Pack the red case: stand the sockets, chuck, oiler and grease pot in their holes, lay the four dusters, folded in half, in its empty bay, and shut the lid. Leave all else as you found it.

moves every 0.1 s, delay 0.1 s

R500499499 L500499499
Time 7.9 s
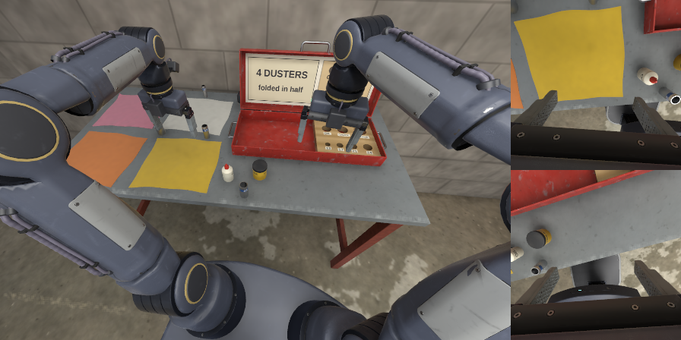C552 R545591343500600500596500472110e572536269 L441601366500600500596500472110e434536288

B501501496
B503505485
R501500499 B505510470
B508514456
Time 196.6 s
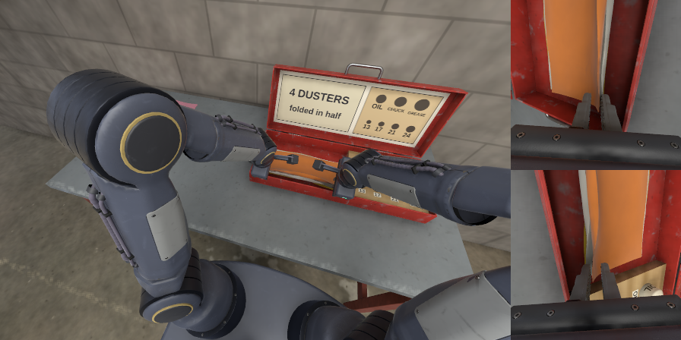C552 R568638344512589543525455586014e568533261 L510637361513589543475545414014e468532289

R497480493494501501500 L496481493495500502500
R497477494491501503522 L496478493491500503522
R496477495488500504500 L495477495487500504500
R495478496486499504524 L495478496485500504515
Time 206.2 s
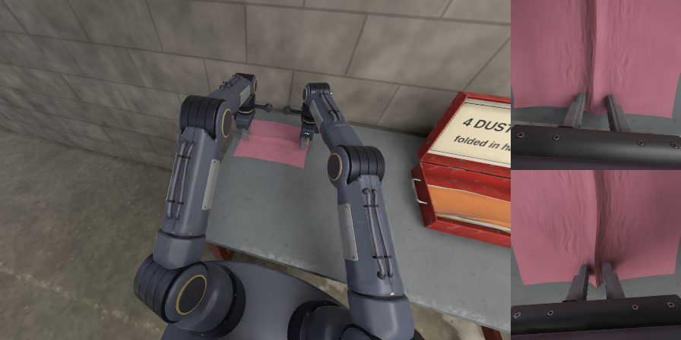C552 R549647397500600500525500597015e554584318 L491647411500600500475500403031e475567337

R500502499500500500492 L500501499500500500490
R501501498500500500494 L500501499500500500490
L500501499500500500490
R500502498 L500501499500500500490
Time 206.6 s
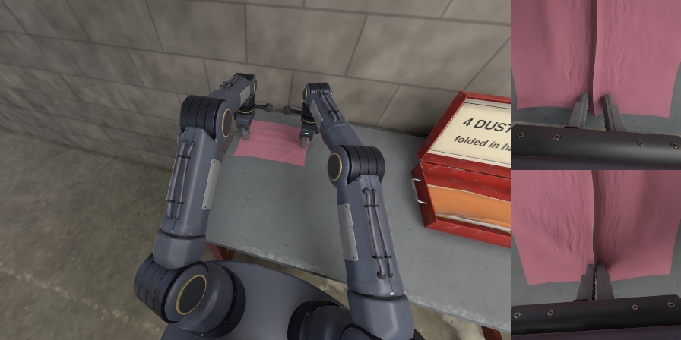C552 R549647397500600500525500597003e554584318 L491647411500600500475500403022e475567337

L500501499500499500492
L500501499500499500494
L500501499500500500494
L500501499500500500494
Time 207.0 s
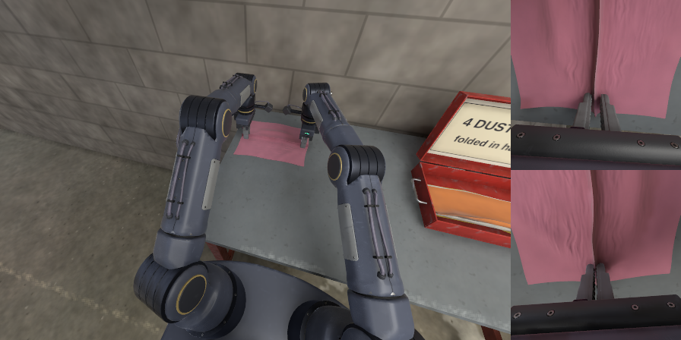C552 R549647397500600500525500597003e554584318 L491647411500600500476500403012e475567337

R500501499
hold
hold
R500502498
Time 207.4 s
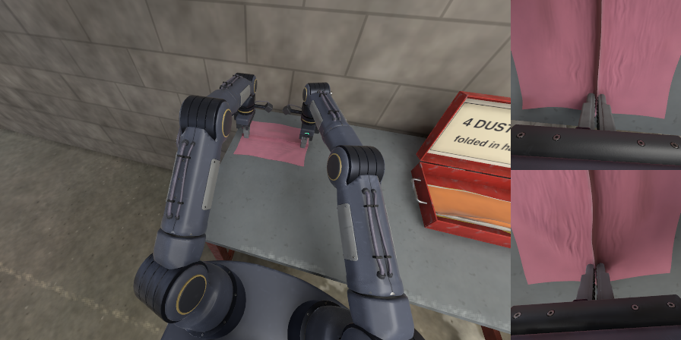C552 R549647397500600500525500597003e554584318 L491647411500600500476500403003e475567337

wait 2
R500501498 L500502498
hold
L500501498
R500502499
hold
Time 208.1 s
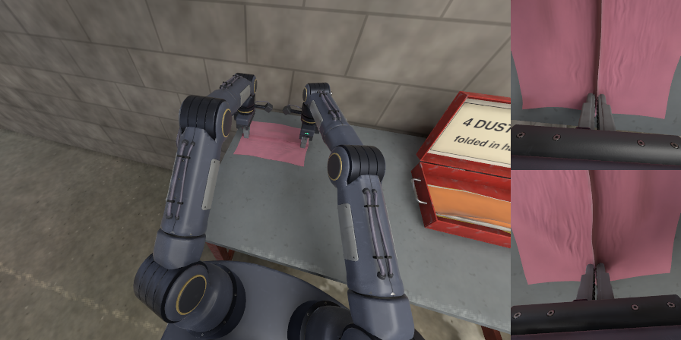C552 R549647397500600500525500597003e554584318 L491647411500600500476500403003e475567336

hold
hold
R500501498
L500502499
hold
